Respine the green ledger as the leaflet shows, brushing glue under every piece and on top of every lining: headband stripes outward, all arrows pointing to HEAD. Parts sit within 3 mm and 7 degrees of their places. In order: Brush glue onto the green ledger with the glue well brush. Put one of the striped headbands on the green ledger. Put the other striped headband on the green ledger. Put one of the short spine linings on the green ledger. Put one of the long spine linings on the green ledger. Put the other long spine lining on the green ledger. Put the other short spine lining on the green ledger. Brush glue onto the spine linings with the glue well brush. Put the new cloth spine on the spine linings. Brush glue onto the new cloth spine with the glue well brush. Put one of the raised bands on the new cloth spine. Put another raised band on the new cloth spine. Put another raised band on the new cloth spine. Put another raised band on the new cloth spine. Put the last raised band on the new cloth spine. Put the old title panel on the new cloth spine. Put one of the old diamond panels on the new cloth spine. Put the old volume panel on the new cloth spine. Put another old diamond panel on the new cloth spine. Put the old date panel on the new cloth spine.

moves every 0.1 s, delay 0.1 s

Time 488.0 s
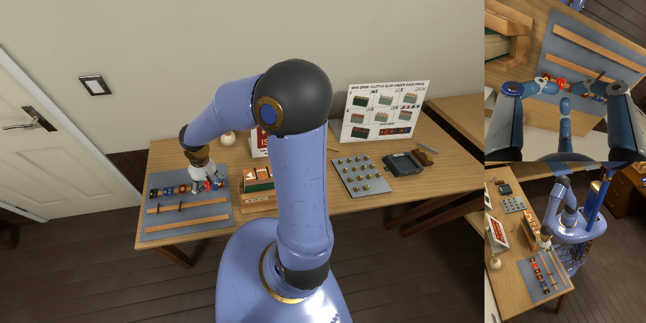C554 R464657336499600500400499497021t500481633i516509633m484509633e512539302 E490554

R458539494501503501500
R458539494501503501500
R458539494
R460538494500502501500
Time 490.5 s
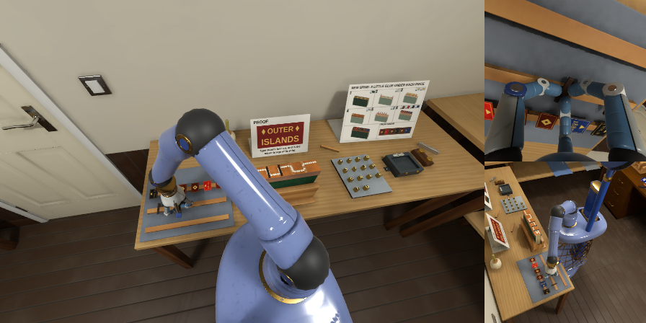C554 R430695332497600500400497505011t500485632i511506632m489507632e479568315 E490554

R500490500t500503499i497498498
R505481501i497498498m502498498
R514476502t500503499i497497498m502497498
R521474503500499500500t500504498
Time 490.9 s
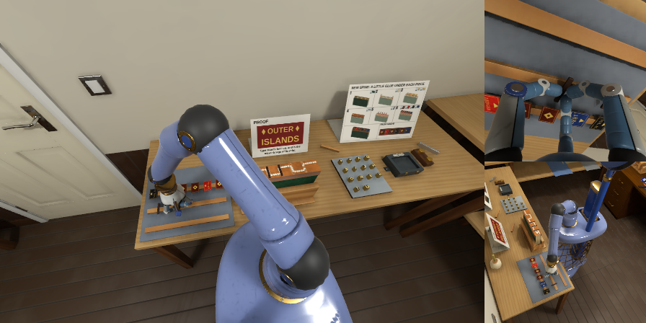C554 R432690332497600500400497505008t500486632i508506631m492506630e481565315 E490554

R524474504m502497499
R524475504500499500500t500504498
R525475504500499499500
R525475504500498499500
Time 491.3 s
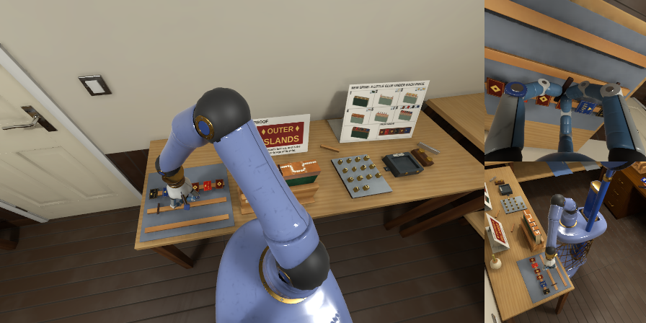C554 R442679334496600501400496503007t500486632i508506630m492506631e490555313 E490554

R526475504
R526476504499499499500
R525476504499499499500
R525476504
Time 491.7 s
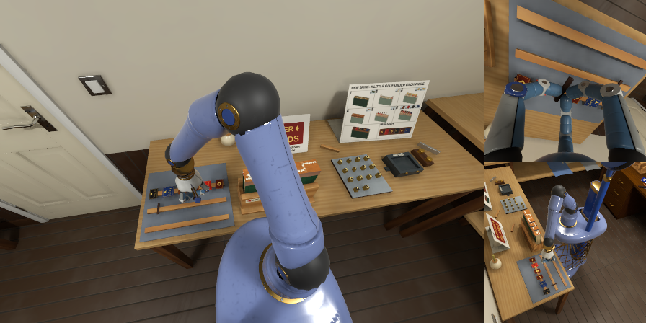C554 R454668335497600500400497501007t500486632i508506630m492506631e504545308 E490554

R525475504500498500500
R526475504
R525475504
R525476504499499499500
